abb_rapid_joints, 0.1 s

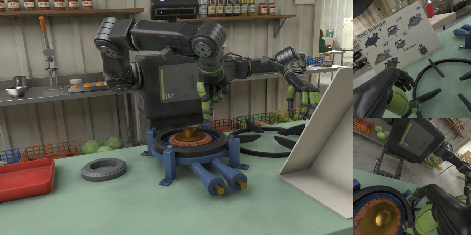R joints 119 11 -121 62 -19 98 69, 454 -44 126, 0 -1 -100, -89 46 0, 45, tips 15 17 124, 24 77 125, 6 77 126, -10 41 66, -21 39 60. L joints 83 85 -72 132 -112 60 -123, 429 276 74, 15 -22 -97, -99 0 -15, 32, tips 15 -23 124, 21 -71 125, 4 -70 125, -12 -71 121, -27 -73 110. Torso joints 261. Base. Camera 1195 -368 325, -92 29 -25, 31 95 -5
T_ROB_R: MoveAbsJ [118.7,10.6,-120.7,61.8,-19.3,97.7,69.5], vmax, fine, tool0;
T_ROB_R: g_MoveTo 45.3;
T_ROB_R: Set_thumb [14.6,16.9,124.3];
T_ROB_R: Set_index [24.1,77.4,125.3];
T_ROB_R: Set_middle [6.2,77.1,125.5];
T_ROB_R: Set_ring [-9.8,40.5,65.6];
T_ROB_R: Set_little [-21.4,39.2,59.8];
T_ROB_L: MoveAbsJ [82.6,84.6,-71.6,132.4,-111.7,60.5,-122.9], vmax, fine, tool0;
T_ROB_L: g_MoveTo 32.1;
T_ROB_L: Set_thumb [15.3,-23.2,124.0];
T_ROB_L: Set_index [21.5,-70.6,125.5];
T_ROB_L: Set_middle [4.0,-70.0,125.0];
T_ROB_L: Set_ring [-12.3,-70.8,121.1];
T_ROB_L: Set_little [-27.1,-72.8,109.6];
Set_torso [260.5];
Set_base [0.0,0.0,0.0];

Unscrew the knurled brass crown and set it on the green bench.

T_ROB_R: MoveAbsJ [122.3,19.7,-122.3,72.9,-18.0,81.9,87.3], vmax, fine, tool0;
T_ROB_R: g_MoveTo 45.4;
T_ROB_R: Set_thumb [14.7,16.8,124.3];
T_ROB_R: Set_index [24.2,76.7,125.2];
T_ROB_R: Set_middle [6.2,76.7,125.5];
T_ROB_R: Set_ring [-9.8,40.5,65.4];
T_ROB_R: Set_little [-21.0,39.3,59.3];
T_ROB_L: MoveAbsJ [82.6,84.6,-71.6,132.4,-111.7,60.4,-122.9], vmax, fine, tool0;
T_ROB_L: Set_thumb [15.3,-23.0,123.9];
T_ROB_L: Set_index [21.5,-71.2,125.4];
T_ROB_L: Set_middle [3.3,-70.7,125.0];
T_ROB_L: Set_ring [-12.3,-71.6,121.1];
T_ROB_L: Set_little [-27.1,-73.0,109.5];
Set_base [-0.1,0.2,0.0];
